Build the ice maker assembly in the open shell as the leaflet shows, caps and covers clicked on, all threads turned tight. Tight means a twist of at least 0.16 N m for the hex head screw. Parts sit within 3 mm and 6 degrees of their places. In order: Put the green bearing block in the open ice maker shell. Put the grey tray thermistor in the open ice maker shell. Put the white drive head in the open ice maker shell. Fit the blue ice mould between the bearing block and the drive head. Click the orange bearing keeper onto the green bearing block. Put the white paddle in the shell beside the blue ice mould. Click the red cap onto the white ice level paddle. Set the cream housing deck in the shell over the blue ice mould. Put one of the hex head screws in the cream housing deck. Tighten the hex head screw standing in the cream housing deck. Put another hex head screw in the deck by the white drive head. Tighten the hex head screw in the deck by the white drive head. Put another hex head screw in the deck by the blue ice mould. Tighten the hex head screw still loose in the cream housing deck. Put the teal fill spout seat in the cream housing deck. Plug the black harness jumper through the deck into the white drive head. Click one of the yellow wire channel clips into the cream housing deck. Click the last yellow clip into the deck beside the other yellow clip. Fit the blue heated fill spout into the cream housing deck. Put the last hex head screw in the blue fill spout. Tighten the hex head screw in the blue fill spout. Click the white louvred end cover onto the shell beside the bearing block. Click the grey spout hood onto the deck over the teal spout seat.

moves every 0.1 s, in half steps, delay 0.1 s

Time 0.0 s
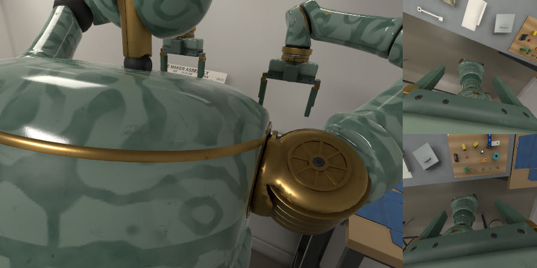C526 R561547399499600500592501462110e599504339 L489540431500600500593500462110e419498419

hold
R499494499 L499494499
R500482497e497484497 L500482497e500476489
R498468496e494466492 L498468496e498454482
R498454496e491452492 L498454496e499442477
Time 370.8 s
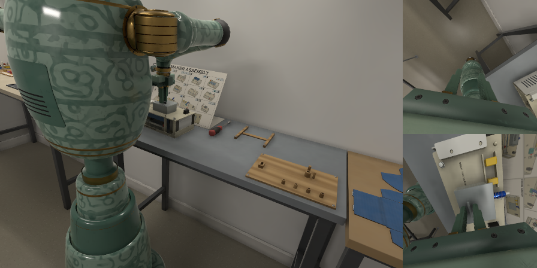C526 R462583517499600500556501583015e517503477 L364580537500600500599500513038e300509508

R544458459500510500500
R570466436500516500500
R590476423499518499515
R602484420497520500500
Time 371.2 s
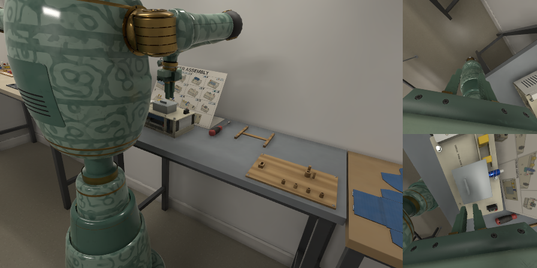C526 R475576506499600500564500577023e530496466 L364580537500600500599500513038e300509508

R604490420497520500500
R607494419499520499500
R607496419499520499500
R607498419499520499500
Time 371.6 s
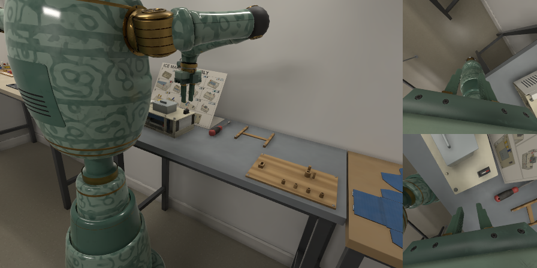C526 R497574490499600500574500567030e545494442 L364580537500600500599500513038e300509508

R604500417499520499500
R598502411499522499500
R592504403499522499500
R585506396499520499500
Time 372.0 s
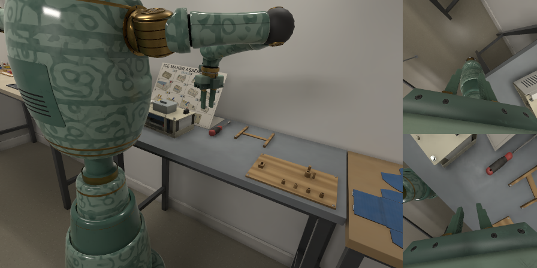C526 R517574472499600501584500555030e552498412 L364580537500600500599500513038e300509508

R574508391497520500500
R559512392499518499500
R546514398497516497500
R532516412497514497500
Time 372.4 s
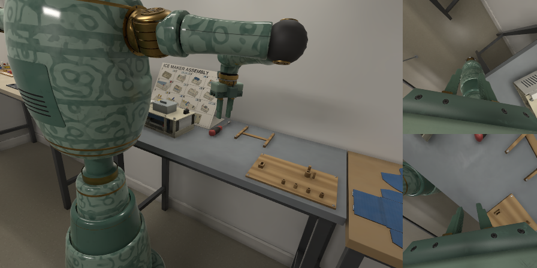C526 R530576450500600501590500544030e546507381 L364580536500600500599500513038e300509508

R518518430497510500500
R511518453499506499500
R506516473499504499500
hold
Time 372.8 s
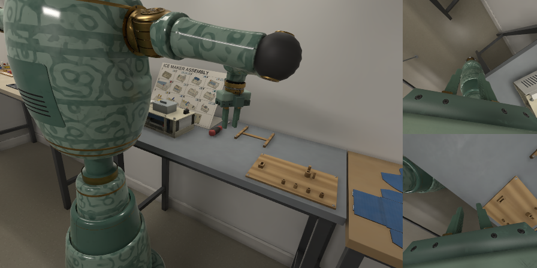C526 R533580440500600500592500539030e540511369 L364580536500600500599500513038e300509508

hold
R501500499
hold
hold
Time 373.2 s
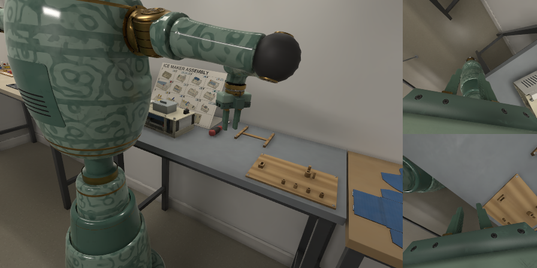C526 R533580440500600500592500539030e540511369 L364580536500600500599500513038e300509508

hold
hold
hold
hold
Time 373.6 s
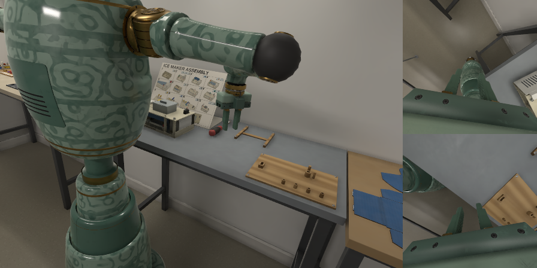C526 R533580440500600500592500539030e540511369 L364580536500600500599500513038e300509508

hold
hold
hold
hold
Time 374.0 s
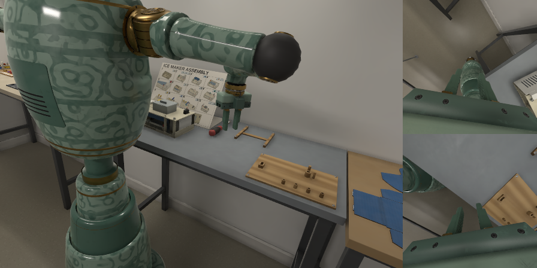C526 R533580440500600500592500539030e540511369 L364580536500600500599500513038e300509508

done
